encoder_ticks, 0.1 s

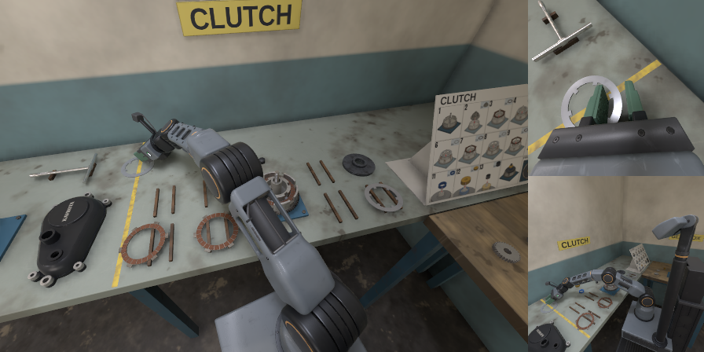R joints -15 53 58 62 36 99, 730 284 22, 50 67 -55, 80 -60 0, 29. Torso joints 292. Base. Head -23 46. Camera 14 135 521, 64 -28 -72, -39 -92 0
1874,2652,2713,2759,2452,3179,29,292,0,0,2048,1784,2569

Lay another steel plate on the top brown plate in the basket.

1873,2654,2711,2757,2452,3180,0,292,0,0,2048,1784,2569
